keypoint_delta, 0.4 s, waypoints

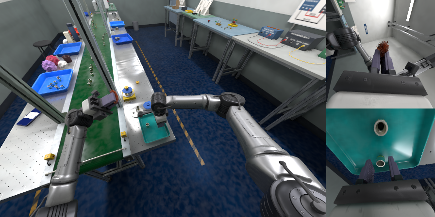R -21 551 355, 0 100 0, -32 0 95, 38. L -194 302 302, 87 -41 27, -31 -88 -35, 8. Base. Head -38 50. Camera 593, 0 77 64, 100 0 0

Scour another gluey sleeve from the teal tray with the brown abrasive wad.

R500509500488500536512499464 L500500500502506503498493498 B500500500 E500500
